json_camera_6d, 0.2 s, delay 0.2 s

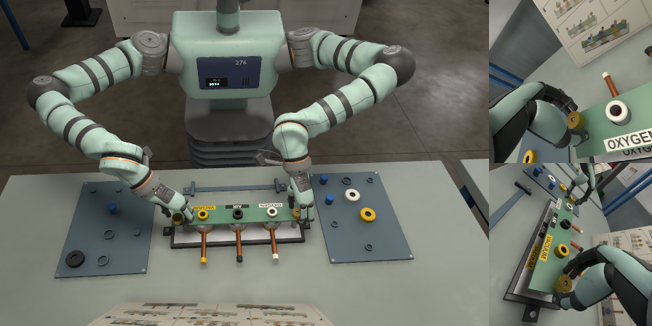R -161 129 799, -4 66 75, 94 28 -20, 32, tips 13 17 105, 20 62 105, 5 62 106. L 127 120 819, -4 66 75, -43 -69 58, 32, tips 13 -17 105, 20 -61 105, 6 -62 105. Base. Camera 771, 2 -66 -75
{"right": {"position": [-0.161, 0.129, 0.799], "rotation": [0.347, -0.695, 0.630, 0.937, 0.283, -0.204], "gripper": 0.032, "thumb": [0.013, 0.017, 0.105], "index": [0.020, 0.062, 0.105], "middle": [0.005, 0.062, 0.106]}, "left": {"position": [0.127, 0.120, 0.819], "rotation": [-0.900, 0.307, -0.308, -0.434, -0.690, 0.579], "gripper": 0.032, "thumb": [0.013, -0.017, 0.105], "index": [0.020, -0.061, 0.105], "middle": [0.006, -0.062, 0.105]}, "base": [0.000, 0.000, 0.000]}

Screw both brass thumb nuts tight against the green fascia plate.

{"right": {"position": [-0.160, 0.130, 0.800], "rotation": [-0.379, -0.703, 0.602, 0.925, -0.271, 0.266], "gripper": 0.019, "thumb": [0.013, 0.024, 0.105], "index": [0.020, 0.054, 0.105], "middle": [0.005, 0.054, 0.106]}, "left": {"position": [0.127, 0.121, 0.817], "rotation": [-0.364, 0.700, -0.615, -0.931, -0.287, 0.225], "gripper": 0.023, "thumb": [0.013, -0.024, 0.105], "index": [0.020, -0.056, 0.105], "middle": [0.005, -0.062, 0.105]}, "base": [0.000, 0.000, 0.000]}
